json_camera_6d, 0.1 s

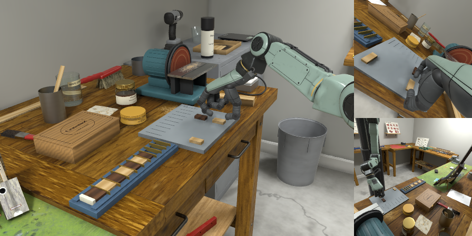R 133 0 1055, 2 91 41, -86 -20 47, 24, tips 23 26 129, 23 86 130, 8 52 89, -13 48 80. Base. Camera 463, -2 -91 -41
{"arm": {"position": [0.133, 0.000, 1.055], "rotation": [-0.514, 0.358, -0.780, -0.858, -0.197, 0.475], "gripper": 0.024, "thumb": [0.023, 0.026, 0.129], "index": [0.023, 0.086, 0.130], "middle": [0.008, 0.052, 0.089], "ring": [-0.013, 0.048, 0.080]}, "base": [0.000, 0.000, 0.000]}

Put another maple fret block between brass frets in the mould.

{"arm": {"position": [0.133, 0.008, 1.058], "rotation": [-0.513, 0.366, -0.776, -0.858, -0.188, 0.478], "gripper": 0.025, "thumb": [0.023, 0.027, 0.129], "index": [0.023, 0.086, 0.130], "middle": [0.008, 0.052, 0.089], "ring": [-0.013, 0.048, 0.079]}, "base": [0.000, 0.000, 0.000]}
